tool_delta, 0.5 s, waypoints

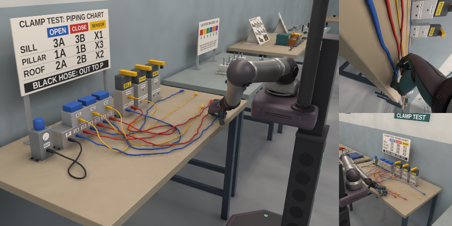R 270 668 1669, 37 67 64, -86 0 50, 3, tips 17 33 106, 19 58 107, 7 43 65, -10 40 58, -21 40 53. Base. Camera 671, 1 37 93, 100 -2 0

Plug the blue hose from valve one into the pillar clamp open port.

R476515477496496496497t502512494i502486493m500502498r500502498l500501498 B500500500
